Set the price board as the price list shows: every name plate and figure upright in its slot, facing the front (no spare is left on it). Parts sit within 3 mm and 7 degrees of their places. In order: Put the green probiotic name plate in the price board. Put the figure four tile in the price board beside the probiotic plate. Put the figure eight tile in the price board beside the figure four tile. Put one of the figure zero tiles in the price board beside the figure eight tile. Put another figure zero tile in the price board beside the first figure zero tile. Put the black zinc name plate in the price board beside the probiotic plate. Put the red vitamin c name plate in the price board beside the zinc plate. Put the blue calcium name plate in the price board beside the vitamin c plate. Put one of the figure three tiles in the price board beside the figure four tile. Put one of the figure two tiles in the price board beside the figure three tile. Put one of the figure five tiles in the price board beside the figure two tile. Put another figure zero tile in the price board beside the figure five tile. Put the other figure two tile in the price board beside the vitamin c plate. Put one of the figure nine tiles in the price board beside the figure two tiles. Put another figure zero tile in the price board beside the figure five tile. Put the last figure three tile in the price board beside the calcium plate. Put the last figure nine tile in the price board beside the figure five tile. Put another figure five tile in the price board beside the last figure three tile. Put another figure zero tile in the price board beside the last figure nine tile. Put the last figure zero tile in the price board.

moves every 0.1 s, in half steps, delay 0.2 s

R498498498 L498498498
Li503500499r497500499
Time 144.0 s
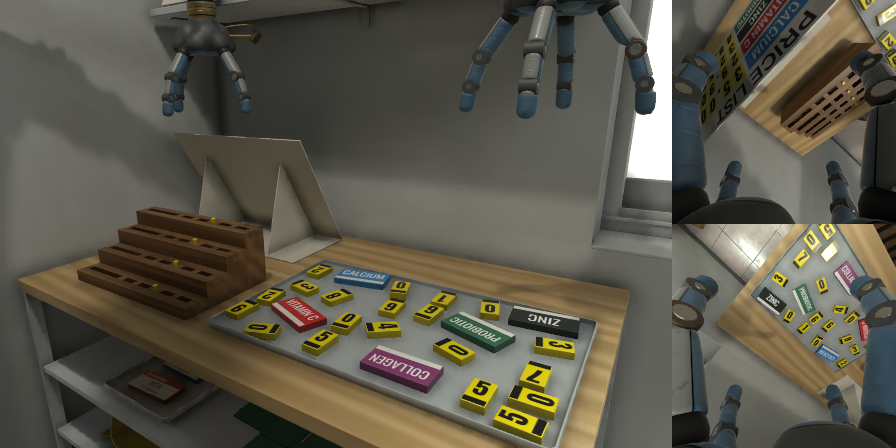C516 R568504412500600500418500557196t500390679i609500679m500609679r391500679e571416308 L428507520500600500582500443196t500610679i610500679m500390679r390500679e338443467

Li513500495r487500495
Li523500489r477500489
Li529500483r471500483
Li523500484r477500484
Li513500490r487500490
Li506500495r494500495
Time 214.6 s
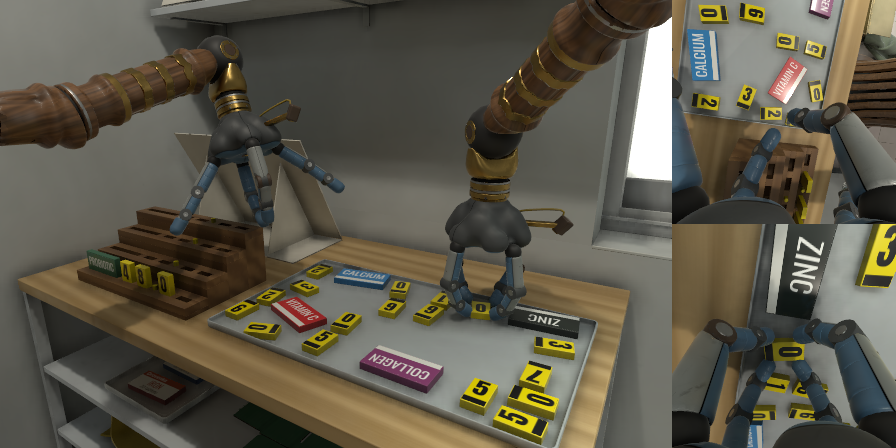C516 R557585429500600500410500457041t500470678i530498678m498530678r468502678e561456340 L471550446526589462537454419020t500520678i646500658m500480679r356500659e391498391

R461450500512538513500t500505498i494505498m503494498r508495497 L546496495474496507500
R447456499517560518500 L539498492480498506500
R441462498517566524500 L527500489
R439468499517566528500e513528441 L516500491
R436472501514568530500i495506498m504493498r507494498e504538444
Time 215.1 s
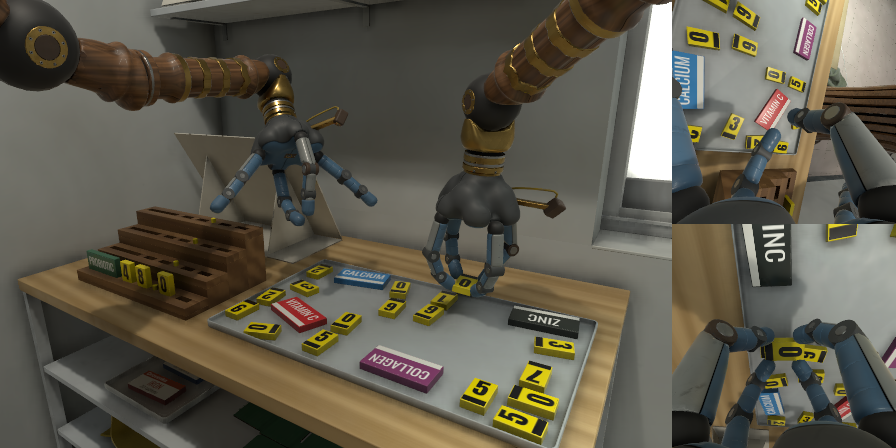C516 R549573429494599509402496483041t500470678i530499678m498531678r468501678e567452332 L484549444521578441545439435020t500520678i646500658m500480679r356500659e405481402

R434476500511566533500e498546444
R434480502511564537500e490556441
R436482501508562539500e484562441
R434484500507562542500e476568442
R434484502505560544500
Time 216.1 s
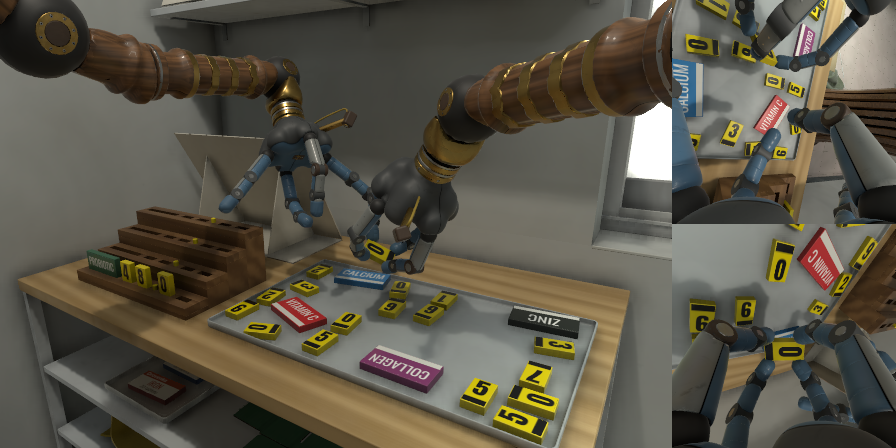C516 R511561432463577551478439576041t500470678i530499678m498531679r468501678e556486294 L486549443522578441545439435020t500520678i646500658m500480679r356500659e407479402

R431490506495542552500e431564471
R441490508497526534500
R453492508501512516500
R474496505t499505498m506493497r508494496
hold
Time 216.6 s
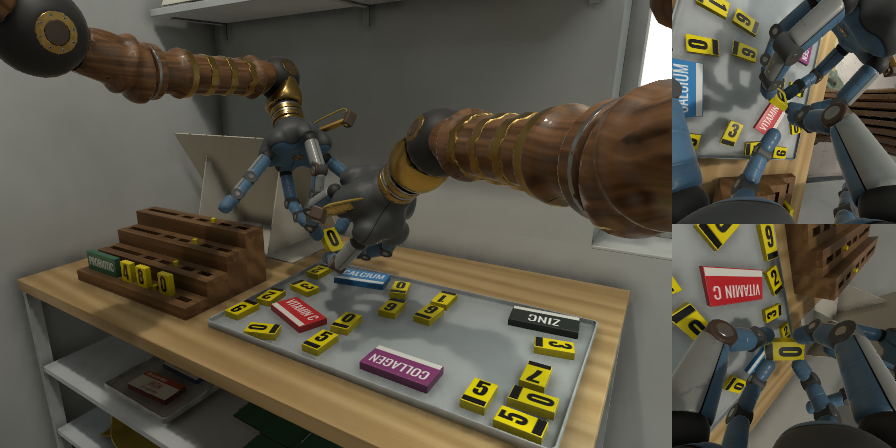C516 R495559434455563563530444577041t500470678i530499678m498531678r468501678e542500287 L486549443522578441545439435020t500520678i646500658m500480679r356500659e407479402

hold
hold
hold
R497498497
R495498497 L495496497
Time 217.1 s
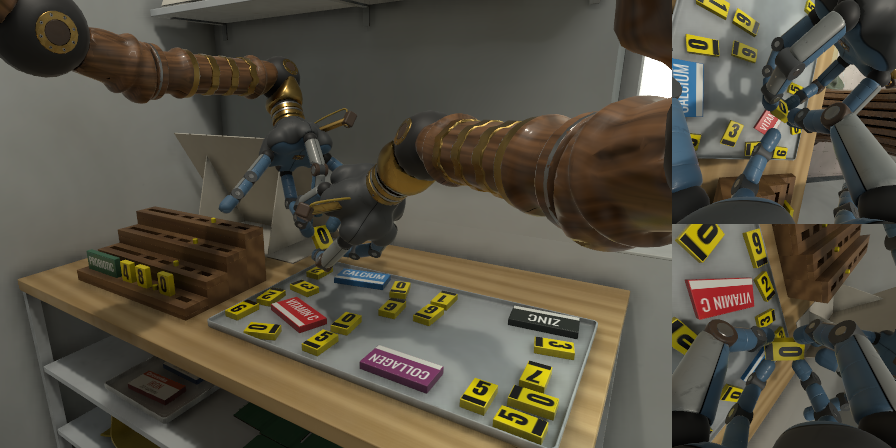C516 R493558435454561565533444576041t500470678i530499678m498531678r468501678e540502287 L486549443522578441545439435020t500520678i646500658m500480679r356500659e407479402

hold
hold
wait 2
Le494484517
Le487482524
Le489482522
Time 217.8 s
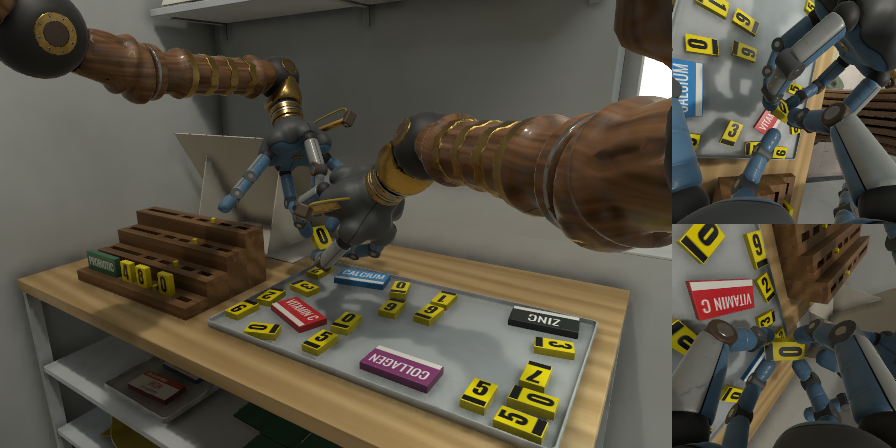C516 R492558435454561564533444576041t500470678i530499678m498531678r468501678e540502287 L486549443522578441545439435020t500520678i646500658m500480679r356500659e406479403

Le492484521
Le492482521
Le492482519
Le494480519
Le494480519
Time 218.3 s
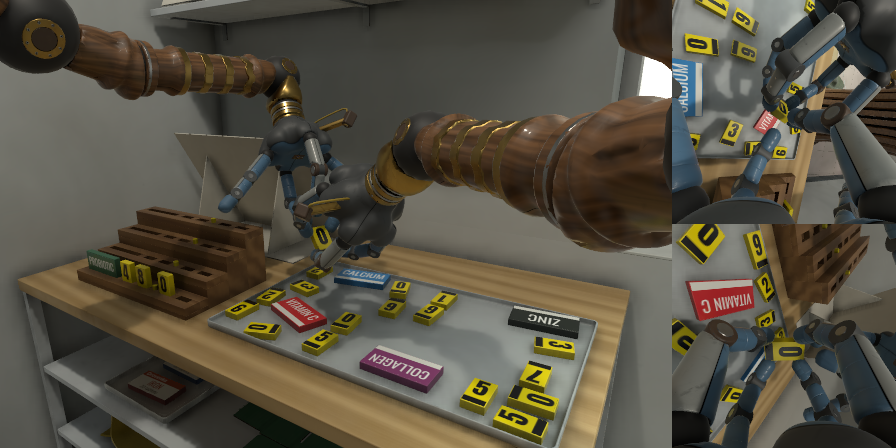C516 R492558435454561564533444576041t500470678i530499678m498531678r468501678e540501287 L486549443521578441545439435020t500520678i646500658m500480679r356500659e401477407

Le496478520
Le496478518
L497496497e498478518
Le498478518
Le501476516
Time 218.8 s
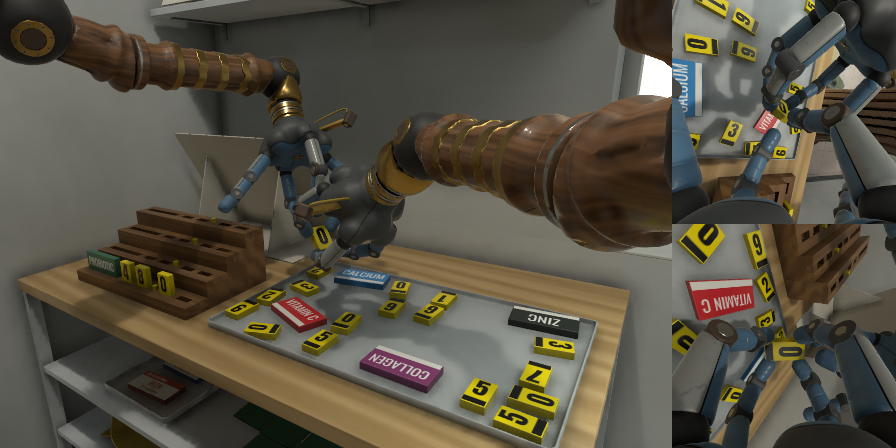C516 R492558435454561564533444576041t500470678i530499678m498531678r468501678e540501287 L486549443521578442545439435020t500520678i646500658m500480679r356500659e398474412

Le503476517
Le503476515
Le503476515
Le505476513
hold
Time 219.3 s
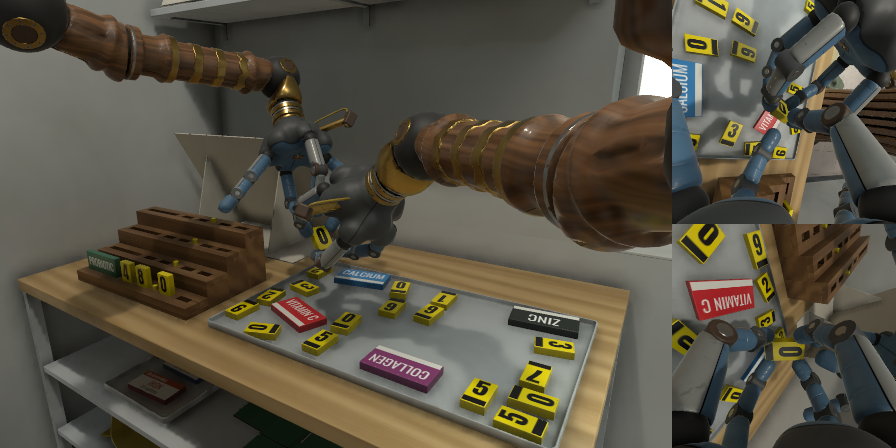C516 R492558435454561564533444576041t500470678i530499678m498531678r468501678e540501286 L486549443521578441545439435020t500520678i646500658m500480679r356500659e395470415

hold
hold
L499508494498498500500
L504520491498496502500
L507522485
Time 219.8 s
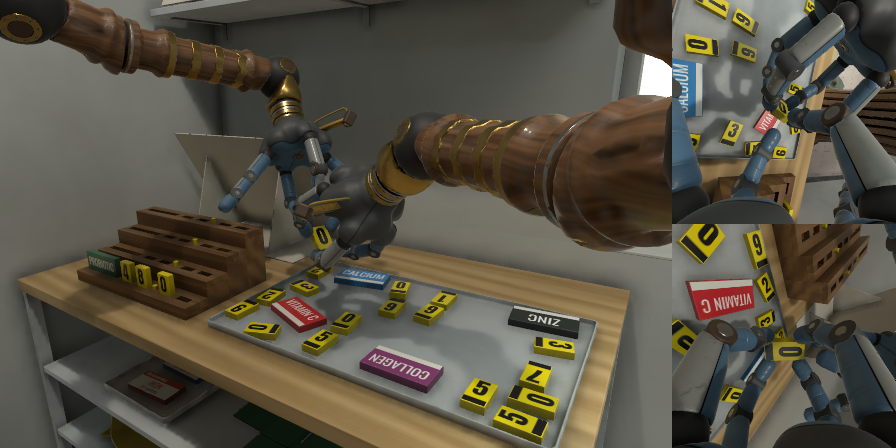C516 R492558435454561564533444576041t500470678i530499678m498531678r468501678e540501286 L486549443522578441545439435020t500520678i646500658m500480679r356500659e394468417

L507518485
L503514488
L500508490t500498500m500502500
L500504492t500496500m500504500
Rt499503498i496504498m504494497r506496498 Lt500496500m500505500
